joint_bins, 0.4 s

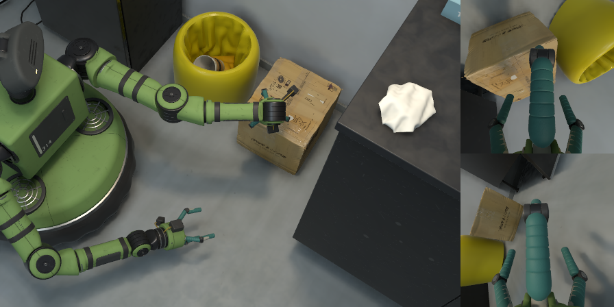R joints 50 20 -82 75 -139 4 -144, 578 94 117, 53 78 -35, 70 -63 -35, 102. L joints 93 -2 89 36 59 92 69, 559 456 312, -27 43 -86, -95 -28 15, 100. Torso joints 18. Camera 925 -465 1954, -21 40 -89, 84 55 5

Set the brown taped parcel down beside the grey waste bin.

128 128 128 128 128 128 128 255 130 130 127 124 128 131 128 255 128
